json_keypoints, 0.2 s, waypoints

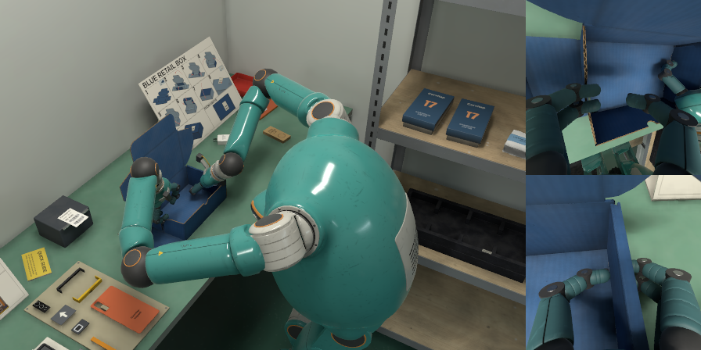R 483 -235 12, 65 -25 -72, -27 -96 9, 9, tips 0 -13 128, 12 14 131, -12 14 131. L 485 -39 73, 1 -37 -93, -22 -90 36, 32, tips 0 25 130, 12 -24 131, -12 -24 131. Base. Camera -188 1023 1201, 26 -73 -63, -95 -33 -1
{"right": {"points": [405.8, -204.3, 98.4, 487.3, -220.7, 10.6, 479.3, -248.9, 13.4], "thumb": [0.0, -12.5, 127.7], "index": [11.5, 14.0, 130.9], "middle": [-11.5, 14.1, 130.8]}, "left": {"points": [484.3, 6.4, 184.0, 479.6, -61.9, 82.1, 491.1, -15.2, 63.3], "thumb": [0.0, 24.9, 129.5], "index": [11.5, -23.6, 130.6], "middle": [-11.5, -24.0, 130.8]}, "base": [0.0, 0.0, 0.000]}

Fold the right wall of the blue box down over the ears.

{"right": {"points": [395.7, -207.4, 85.2, 484.8, -225.4, 6.1, 479.6, -245.1, 7.4], "thumb": [0.0, -12.6, 127.8], "index": [11.5, 8.3, 129.1], "middle": [-11.5, 9.5, 129.0]}, "left": {"points": [486.4, 5.9, 180.0, 481.1, -64.0, 79.0, 493.2, -15.3, 59.1], "thumb": [0.0, 25.6, 129.5], "index": [11.5, -25.2, 131.3], "middle": [-11.5, -26.4, 131.7]}, "base": [-0.1, -0.1, 0.000]}
